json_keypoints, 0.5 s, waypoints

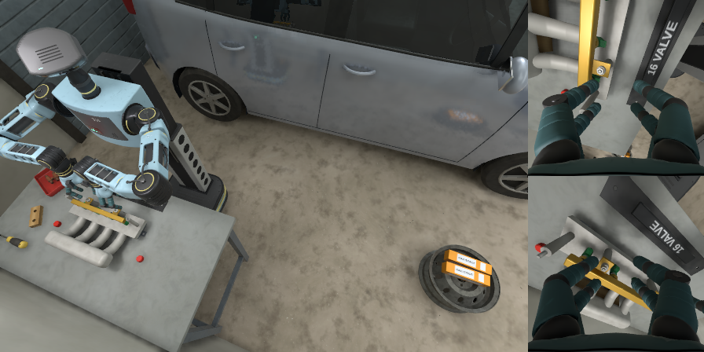R 332 -73 974, 15 4 -99, -60 80 -6, 45, tips 19 -31 131, 19 30 131, -19 30 131, -19 -30 131. L 326 90 977, 14 3 -99, -97 -21 -14, 44, tips 19 30 131, 19 -30 131, -19 -30 131, -19 30 131. Base. Camera 501 870 1950, -42 -21 -88, -33 94 -6
{"right": {"points": [314.0, -77.8, 1093.0, 350.9, -98.6, 976.2, 312.2, -46.9, 972.6], "thumb": [18.5, -30.6, 130.9], "index": [18.6, 30.3, 130.8], "middle": [-18.6, 30.5, 131.1], "ring": [-18.6, -30.4, 131.4]}, "left": {"points": [310.1, 86.0, 1095.5, 295.1, 83.4, 972.1, 357.5, 96.9, 981.1], "thumb": [18.8, 30.4, 131.0], "index": [18.6, -30.2, 131.3], "middle": [-18.6, -30.0, 131.2], "ring": [-18.6, 29.9, 131.3]}, "base": [0.0, 0.0, 0.000]}

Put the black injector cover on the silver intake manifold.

{"right": {"points": [267.4, -70.3, 1072.9, 303.0, -81.5, 954.6, 246.8, -55.2, 951.6], "thumb": [18.5, -29.3, 131.0], "index": [18.6, 29.6, 131.2], "middle": [-18.6, 29.5, 131.1], "ring": [-18.6, -29.3, 131.4]}, "left": {"points": [276.0, 99.9, 1085.2, 279.7, 71.8, 964.5, 290.3, 133.1, 966.6], "thumb": [18.8, 29.5, 131.0], "index": [18.6, -29.2, 131.3], "middle": [-18.6, -28.9, 131.2], "ring": [-18.6, 29.7, 131.3]}, "base": [0.1, 0.0, 0.000]}
